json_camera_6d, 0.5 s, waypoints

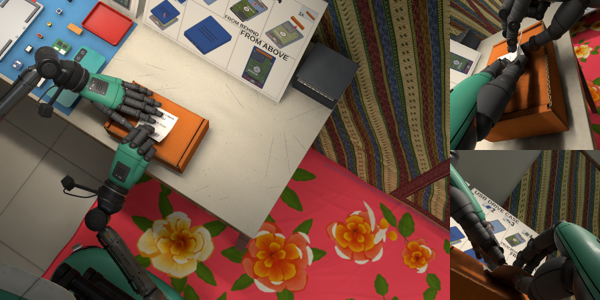R -181 -41 1192, 44 -61 65, 25 -62 -75, 2, tips 15 36 124, 24 53 125, 5 54 125, -10 43 56, -22 41 51. L -259 -83 1264, 12 39 91, -97 -14 19, 31, tips 57 -103 75, 26 -143 96, 4 -155 100, -18 -146 96, -40 -123 85. Base. Camera 1237, 1 -26 -97
{"right": {"position": [-0.181, -0.041, 1.192], "rotation": [-0.863, -0.490, 0.122, 0.245, -0.618, -0.747], "gripper": 0.002, "thumb": [0.015, 0.036, 0.124], "index": [0.024, 0.053, 0.125], "middle": [0.005, 0.054, 0.125], "ring": [-0.010, 0.043, 0.056], "little": [-0.022, 0.041, 0.051]}, "left": {"position": [-0.259, -0.083, 1.264], "rotation": [-0.204, 0.909, -0.363, -0.972, -0.144, 0.186], "gripper": 0.031, "thumb": [0.057, -0.103, 0.075], "index": [0.026, -0.143, 0.096], "middle": [0.004, -0.155, 0.100], "ring": [-0.018, -0.146, 0.096], "little": [-0.040, -0.123, 0.085]}, "base": [0.000, 0.000, 0.000]}

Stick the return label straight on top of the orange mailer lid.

{"right": {"position": [-0.182, -0.038, 1.191], "rotation": [-0.863, -0.490, 0.123, 0.245, -0.618, -0.747], "gripper": 0.019, "thumb": [0.015, 0.028, 0.124], "index": [0.024, 0.062, 0.125], "middle": [0.006, 0.062, 0.125], "ring": [-0.010, 0.041, 0.062], "little": [-0.021, 0.040, 0.056]}, "left": {"position": [-0.260, -0.082, 1.270], "rotation": [-0.208, 0.914, -0.348, -0.974, -0.163, 0.155], "gripper": 0.015, "thumb": [0.051, -0.105, 0.075], "index": [0.028, -0.140, 0.101], "middle": [0.003, -0.148, 0.108], "ring": [-0.018, -0.141, 0.101], "little": [-0.040, -0.122, 0.085]}, "base": [0.000, 0.000, 0.000]}
